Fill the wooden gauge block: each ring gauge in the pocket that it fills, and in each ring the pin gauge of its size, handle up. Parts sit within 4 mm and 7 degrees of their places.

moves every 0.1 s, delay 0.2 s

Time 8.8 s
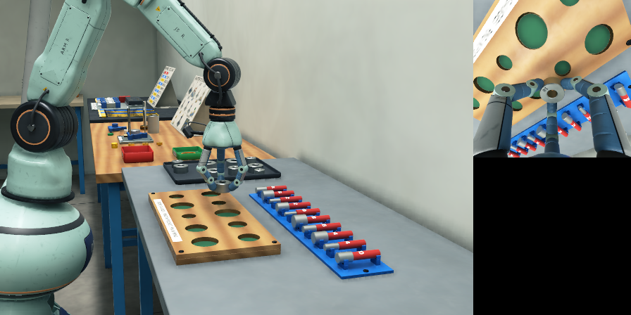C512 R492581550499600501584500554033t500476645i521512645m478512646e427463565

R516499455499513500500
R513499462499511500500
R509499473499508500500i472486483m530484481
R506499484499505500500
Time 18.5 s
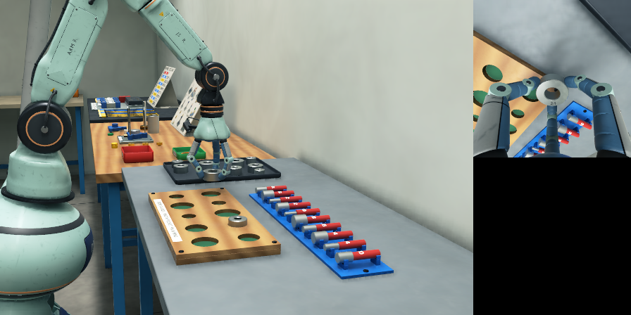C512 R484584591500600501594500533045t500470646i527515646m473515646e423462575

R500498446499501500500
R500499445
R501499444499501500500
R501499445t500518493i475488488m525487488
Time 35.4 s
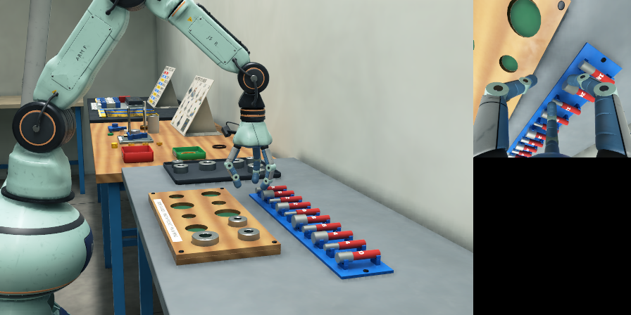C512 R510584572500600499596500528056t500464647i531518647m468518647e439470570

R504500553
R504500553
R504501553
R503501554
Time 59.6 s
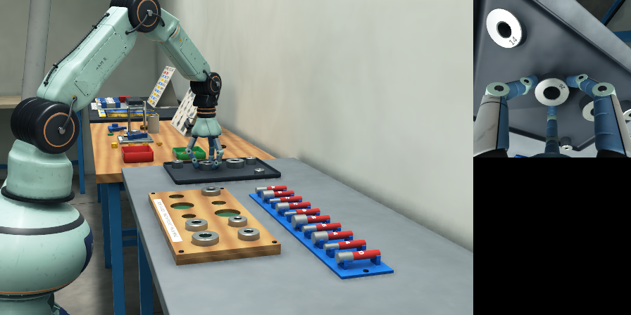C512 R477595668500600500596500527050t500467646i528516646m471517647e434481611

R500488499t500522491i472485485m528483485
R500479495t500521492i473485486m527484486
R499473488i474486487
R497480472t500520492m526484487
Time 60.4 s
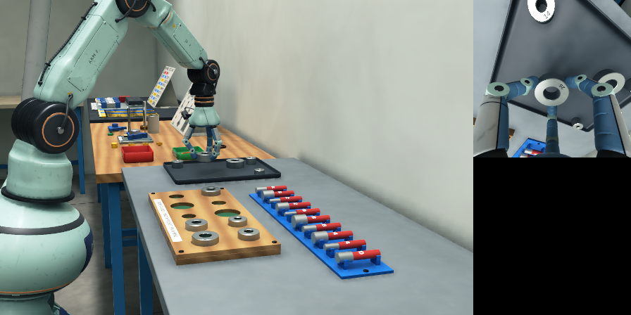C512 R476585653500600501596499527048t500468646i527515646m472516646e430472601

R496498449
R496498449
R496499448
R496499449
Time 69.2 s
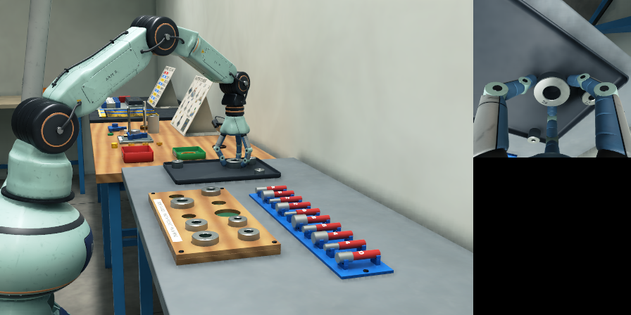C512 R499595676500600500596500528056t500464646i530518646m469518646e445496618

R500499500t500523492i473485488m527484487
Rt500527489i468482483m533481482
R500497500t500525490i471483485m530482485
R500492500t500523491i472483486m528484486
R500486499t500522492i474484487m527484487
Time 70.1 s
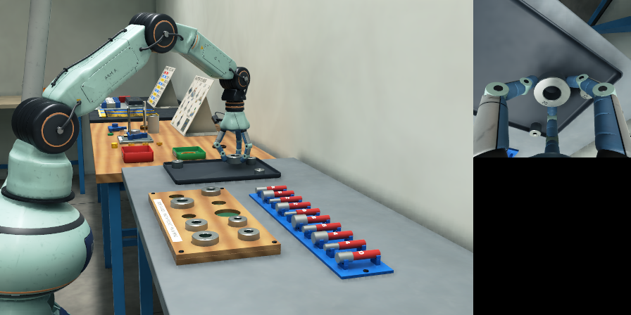C512 R499589675500600500596500528051t500466646i529517646m471517646e444493616

R498497445
R498498445
R498498445
R498498445t500520493i476485489m524486489
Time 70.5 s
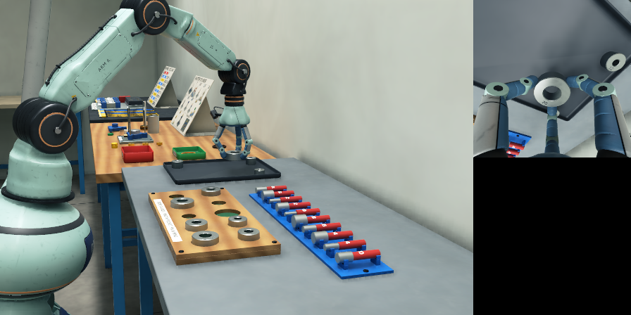C512 R499585656500600501596499527051t500466646i529517646m471517646e441481604

R498498445
R498498445
R499498446
R499498445
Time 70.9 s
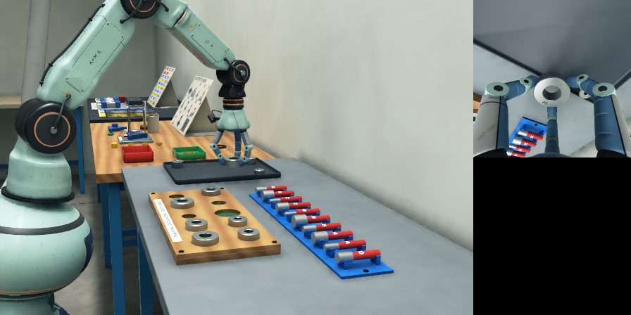C512 R498584631501600501596499527051t500466646i529517646m471517646e437473592

R498498445t500519493i477485489m524487490
R498498446
R498498445
R498499445499500501500
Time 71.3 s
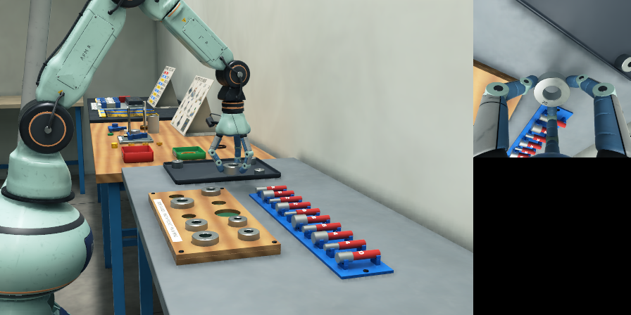C512 R498584607501600501596499527051t500466646i529517646m471517646e433468582

R498498445
R499498446
R499498445
R499498445
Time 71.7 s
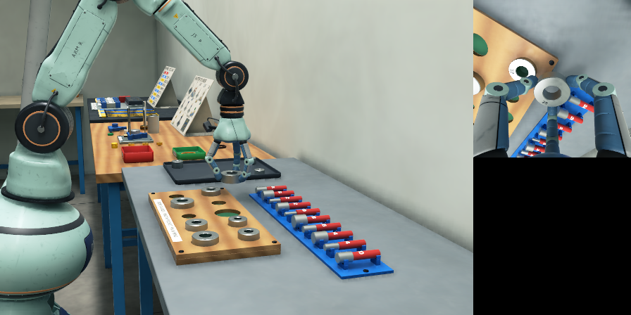C512 R497583583500600501596500528051t500466646i529517646m471517646e430465574

R499499446
R498499446
R499499452
R499498460
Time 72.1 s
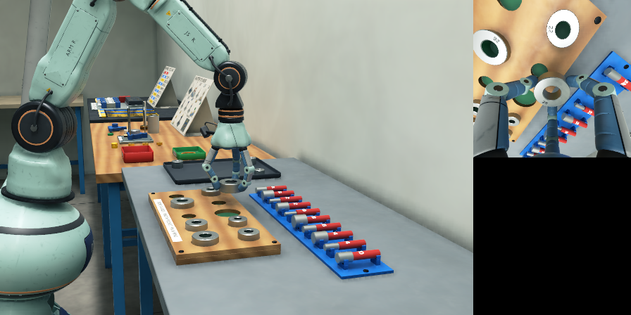C512 R497583559500600501596500527051t500466646i529517646m472517646e430464567

R500498471
R500499483
R500499492
hold
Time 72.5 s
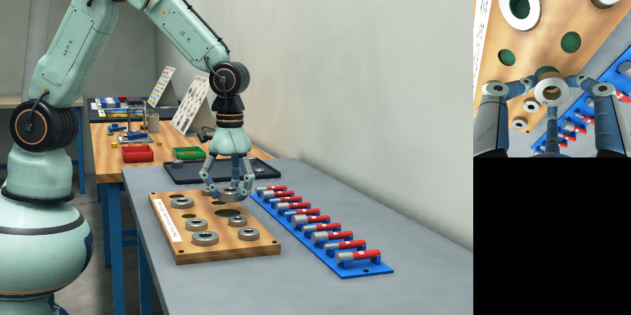C512 R496583541500600501596499527051t500466646i529517646m472517646e431465561

R500499500
hold
hold
hold
Rm523486490
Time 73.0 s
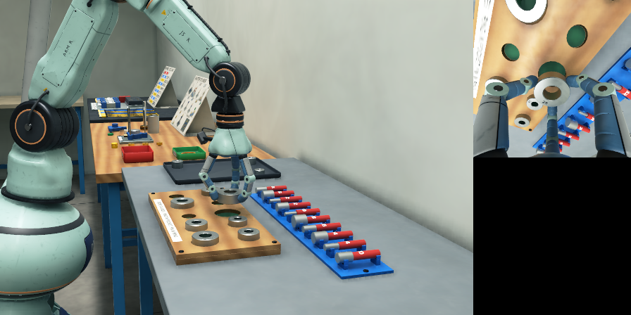C512 R496583539500600500596500527051t500466646i529517646m471517646e432465561

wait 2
R498503502
R497507503
R497510503
R498512503
R498511502
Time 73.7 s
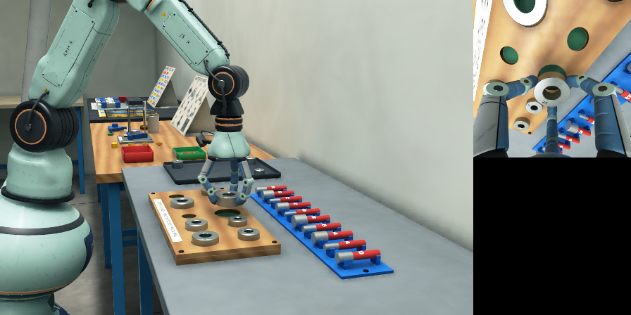C512 R495585540500600500596500527051t500466646i529517646m471517646e432465561

R499508501
R500506500
R500505500
hold
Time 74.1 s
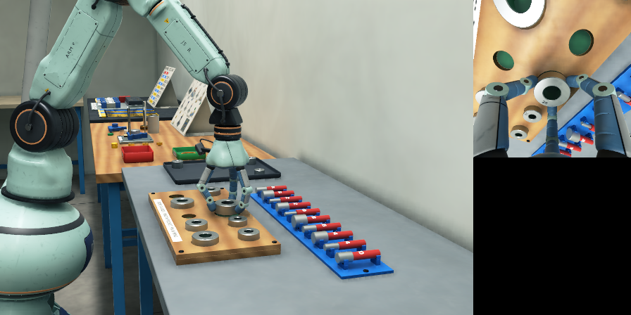C512 R495590540500600500596500527051t500466646i529517646m471517646e435467561

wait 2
R500500500t500510497i488492496m512493496
Rt500499500i500500501m501500500
R500499500t500498500i502501500m498501500
R500498500t500497500i504502500m497502500
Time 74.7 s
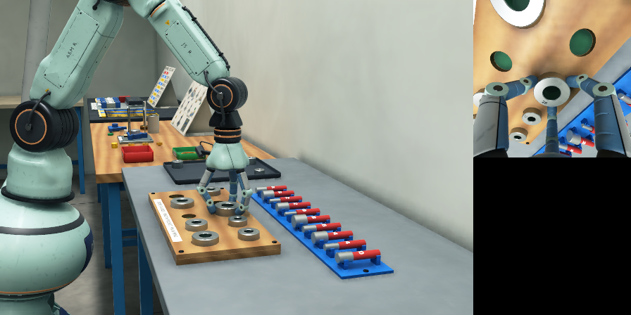C512 R495591540500600500596500527052t500465646i529517646m471517646e435467560

R500494500t500493500i507504500m493504500
R500488502t500492500i507504500
R501483511t500496500i505503500
R503483523
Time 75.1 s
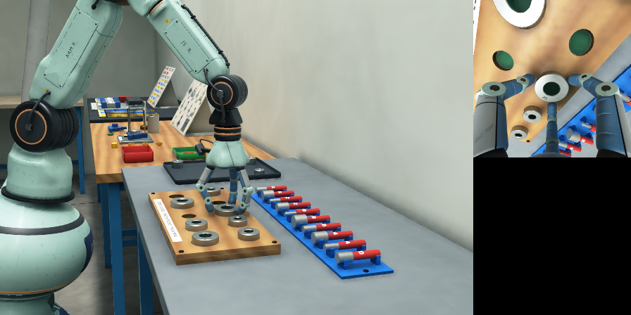C512 R495589540500600500596500527064t500459646i534520646m466520646e435467561

R505489537
R506497548
R507500553
R507500553
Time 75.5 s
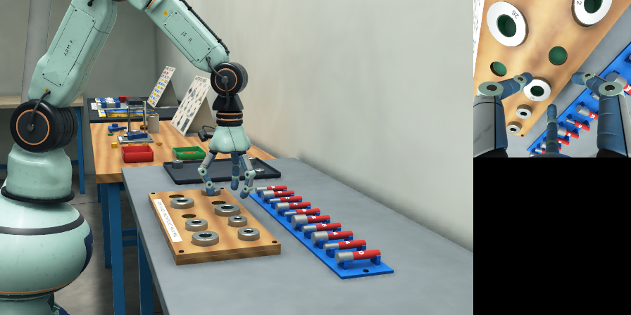C512 R496583553500600499596500527071t500456646i538522646m463521646e431464564

R507501554
R507501554
R507501554
R507501553
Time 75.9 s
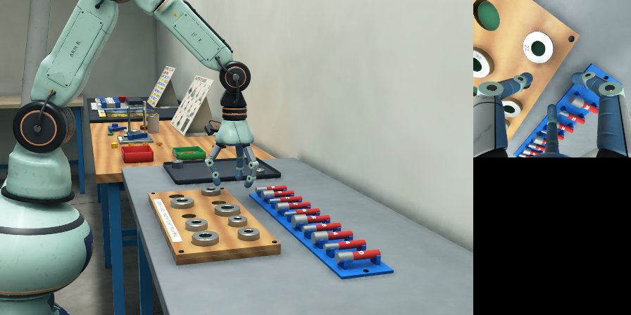C512 R499583576500600499596500527071t500456646i538522646m463521646e431465571

R507500553
R507501553
R507501553
R507501553
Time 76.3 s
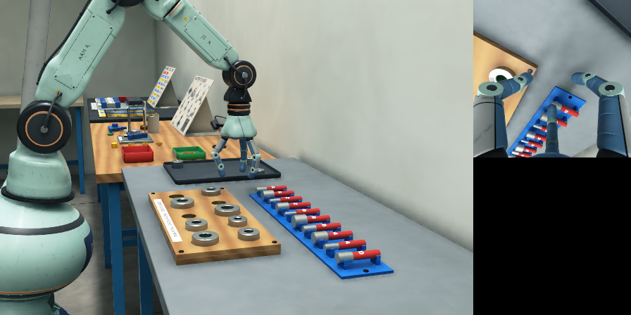C512 R502584600500600499596500527071t500456646i538522646m463521646e435468579

R507500553
R507500553
R507501553501500499500
R506501553
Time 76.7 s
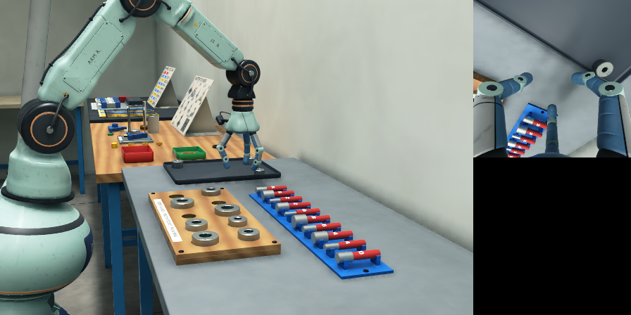C512 R505584624500600499596501527071t500456646i538522646m463521646e439473588

R506501553
R507501553
R508501553
R507500553
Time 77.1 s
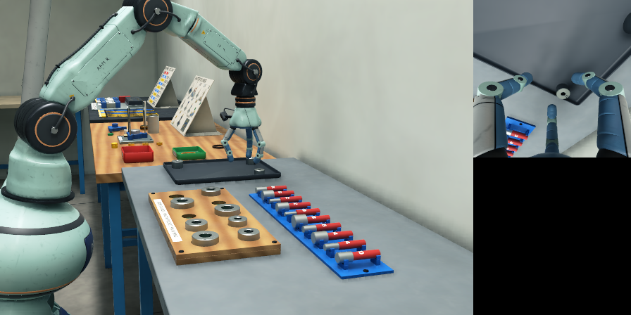C512 R507584647500600499596500527071t500456646i538522646m463521646e444481600

R507500553
R507501551
R506501547
R505501539
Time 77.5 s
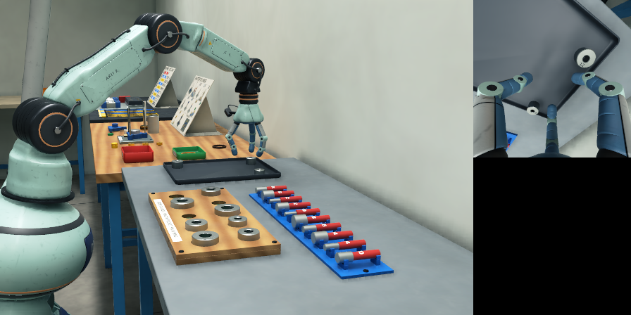C512 R510584671500600499596500528071t500456646i538522646m463521646e448494613

R504501527
R502500517
R501500507
hold
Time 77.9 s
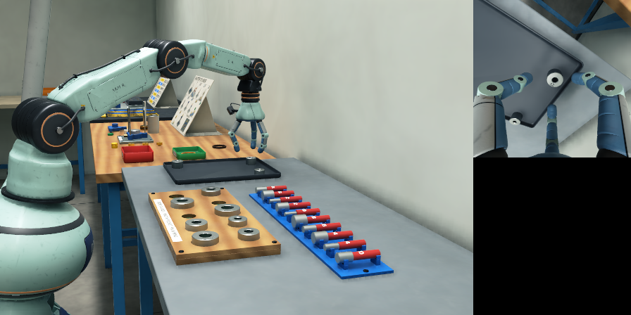C512 R512585686500600500596500528071t500456646i538522646m463521646e450511624

R500500500
hold
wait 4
R501504500t500511500i490494500m510494500
R501510499t500512500
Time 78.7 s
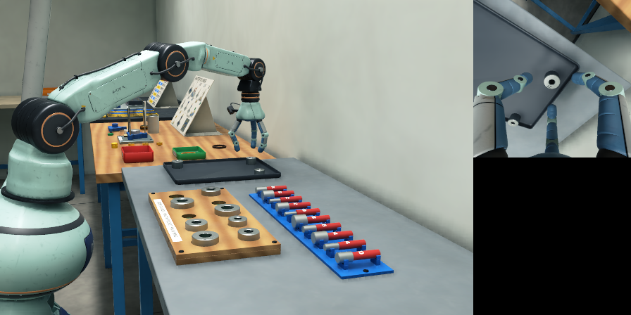C512 R512585687500600500596500528071t500456646i538522646m463521646e450513626

R501515499t500502500i497498500m503498500
R501517499t500511497i486492496m514492496
R501516499t500504499i496498499m504498499
R500512500t500512497i487492496m513492496
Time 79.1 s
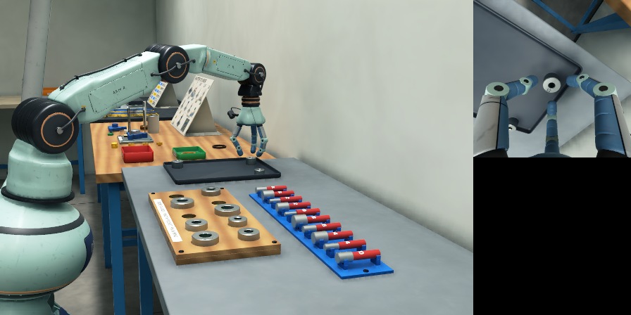C512 R512590686500600500596500528053t500465646i530517646m470517646e451514626

R500506500t500497502i504502502m496503502
hold
Ri507504503m492505503
Ri503502501m497502501
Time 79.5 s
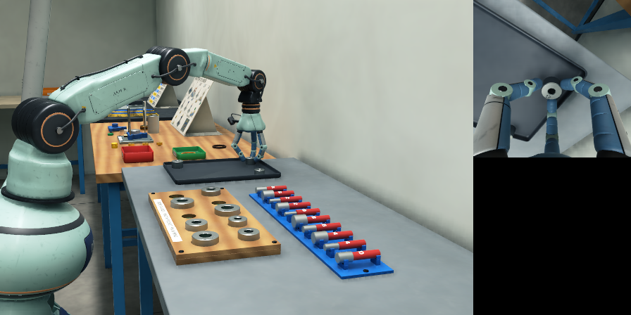C512 R512594686500600500596500528038t500472646i523513645m478513645e451516626

Rt500506500i495498500m505497500
Rt500504499i497498499m503498499
R500501500t500511496i486492494m514492494
R500502500t500505500i496498500m504498500
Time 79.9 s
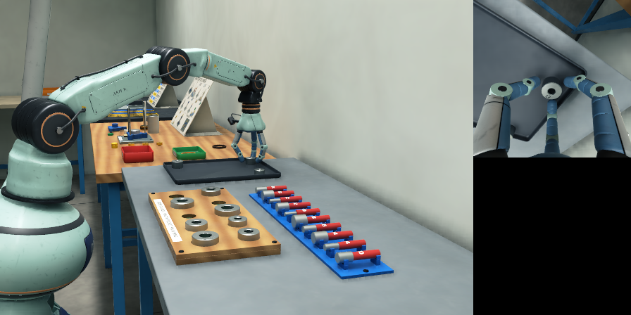C512 R512594686500600500596500528041t500472647i525514647m475514647e451516626

Rt500497501
Rt500504498i494497498m505497498
R500500500t500515493i481489490m519489490
R500499500t500524488i472484481m528483481
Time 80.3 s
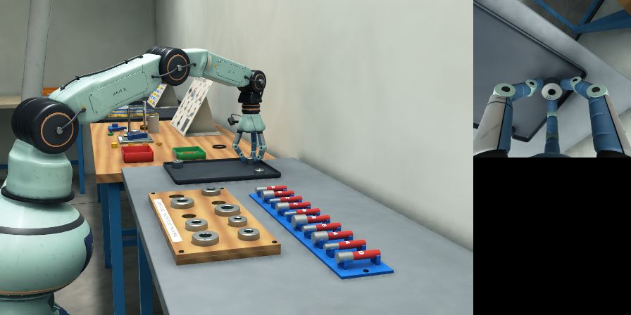C512 R512594686500600500596500528033t500474646i520512646m480512646e452516626

R500497500
R500493500
R500488499
R499480494
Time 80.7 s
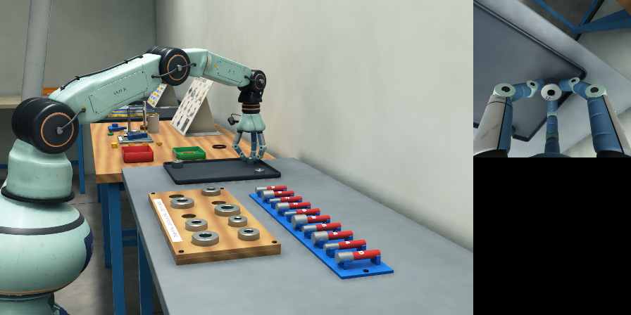C512 R512594686500600500596500528027t500477645i518510644m482511645e451516626

R497474487
R495481471
R492492456
R490497449
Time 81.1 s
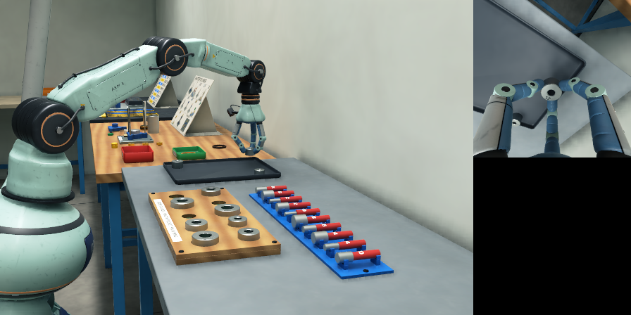C512 R512585682500600500596500528027t500477645i518510644m482511645e450509623

R490498447
R491499448
R491499448
R491499449
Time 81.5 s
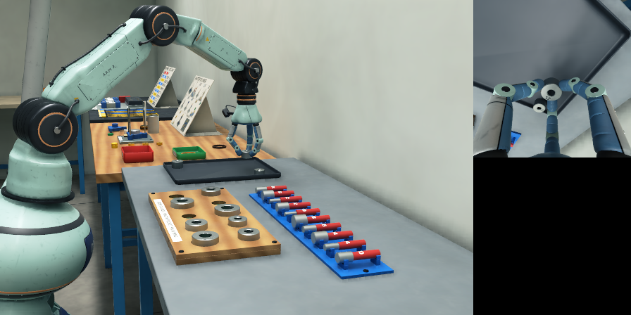C512 R508584660501600501596499527027t500477645i518510644m482511645e446490609

R490499448
R490499448
R491499449499500501500
R491499449i475486484
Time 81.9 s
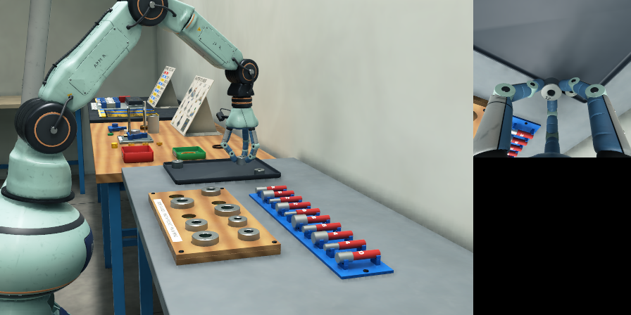C512 R504584637501600501596499527027t500477645i518510644m482511645e441478597

R491499448
R491499449
R491499449
R491499449
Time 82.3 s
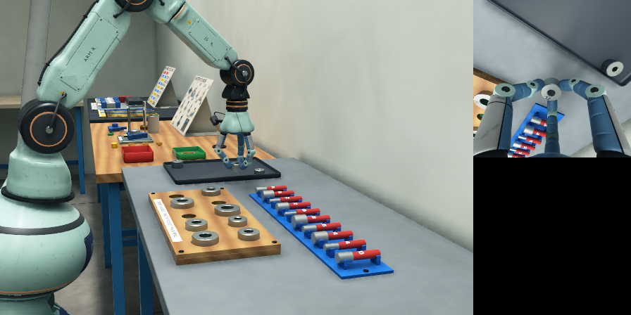C512 R500583614500600501596500527027t500477645i518510644m482511645e436470586

R491499448
R491499448
R490499449
R491499449
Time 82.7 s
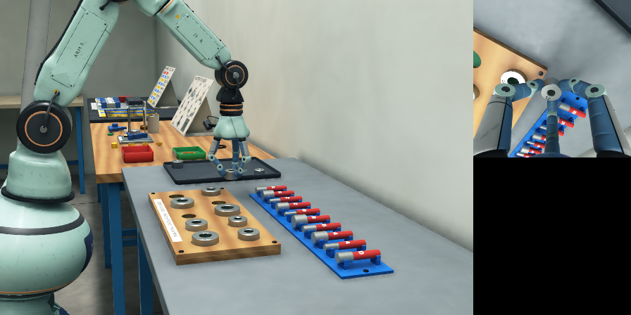C512 R496583591500600501596499527027t500477645i518510644m482511645e431466577

R491499450
R492499455
R494499463
R496499475
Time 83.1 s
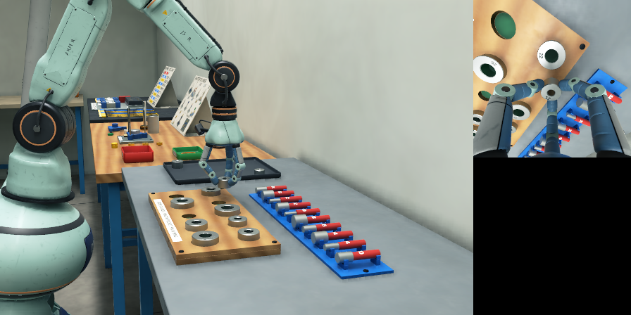C512 R492583569501600501596499527027t500477645i518510644m482511645e427463570

R497500484
R499500493
hold
hold
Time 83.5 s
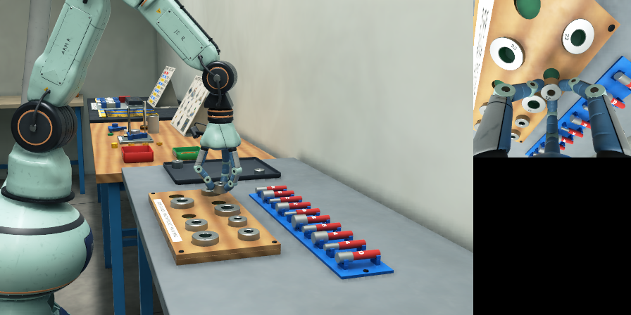C512 R490583559500600500596500527027t500477645i518510644m482511645e426462567

hold
hold
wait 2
R499504502
R497508504499500501500i475487484
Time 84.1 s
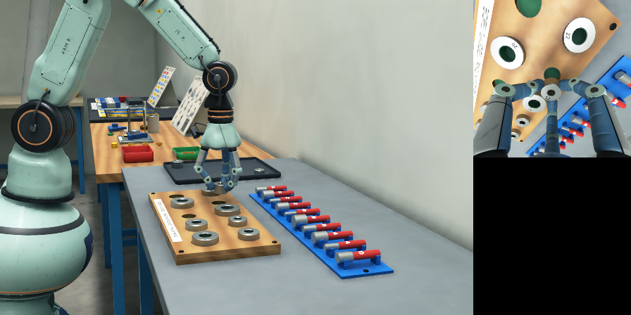C512 R491583559500600500596500527027t500477645i518510644m482511645e426462567

R497511504
R498512504499500500500
R499510502
R499508501
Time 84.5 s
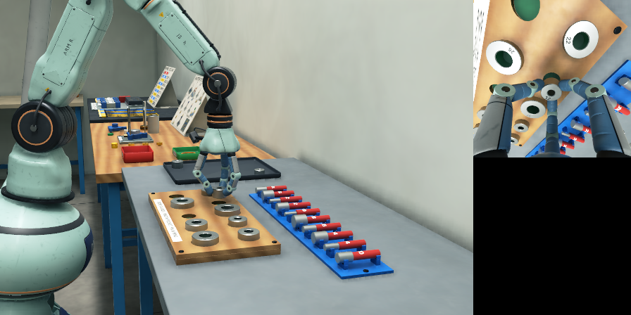C512 R490587560499600499596501527027t500477645i518510644m482511645e427463568

R500507500
R500506500
R500503500
hold
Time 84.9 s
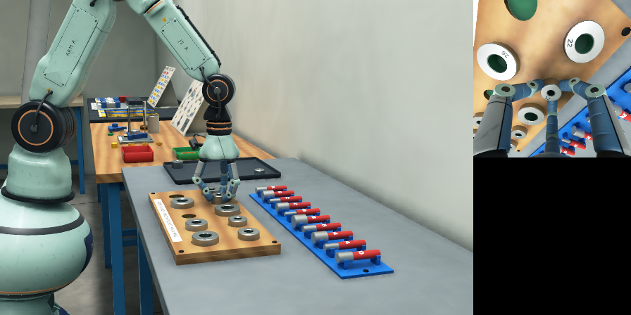C512 R489590560500600498596501527027t500477645i517510644m482511645e430464568

hold
Rt500517492i481490490m521487487
Rt500506498i493497498m508495497
R500499500t500499500i501500500m499500500
R500497500t500497500i502501500m498501500
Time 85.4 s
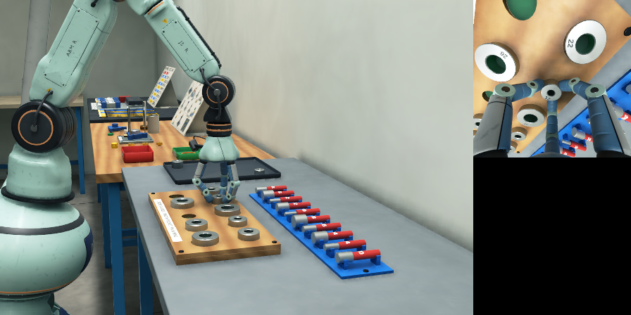C512 R489591560500600498596501527027t500477645i517510644m481511645e431464568

R500493500t500496500i503502500m497502500
R500489501
R497484509500502500500i504502500m497502500
R494482519500503500500t500498501i504502501m496502501
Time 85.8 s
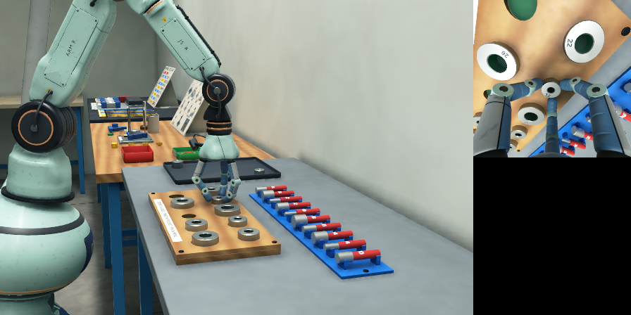C512 R490590561500600498596501527033t500474645i520512645m479512645e429464568

R489489533500505500500t500497501i505502501m496502501
R486497544500507500500i504502501
R485500549500508500500
R484501550501508500500m499501500
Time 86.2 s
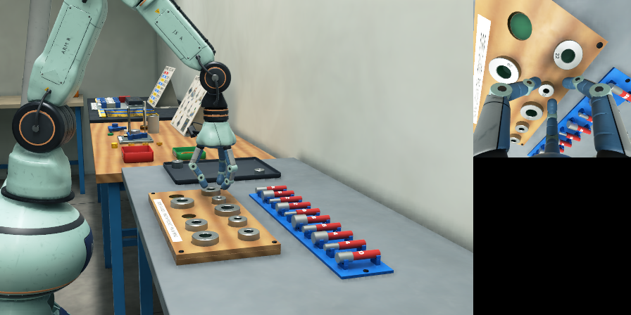C512 R487583569500600498597500523042t500471646i524514646m475515646e423461570

R484501549501507500500t500499500
R484501550501507500500
R485501550502508500500
R485501550502508500500
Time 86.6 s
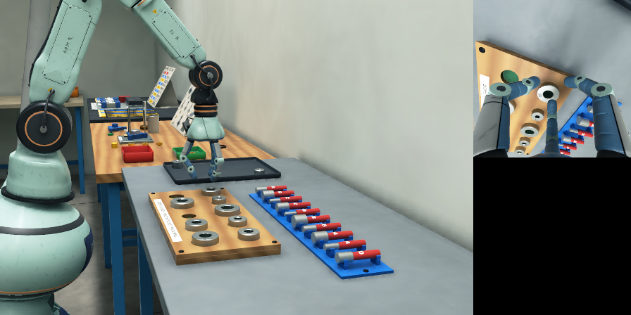C512 R480583591500600497599500511046t500469646i527515646m473516646e419460574

R485501550501508500500
R484501550501508501500
R484501550502508501500
R484502550502507500500
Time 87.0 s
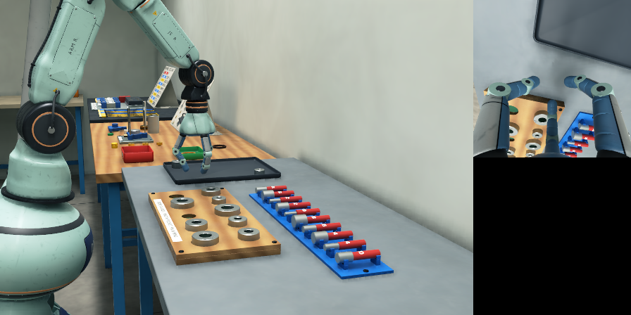C512 R473584612500600498600500500046t500469646i527515646m473516646e419461580

R485501550501507500500
R484501551501508500500
R485501550501508500500
R485501550501508500500
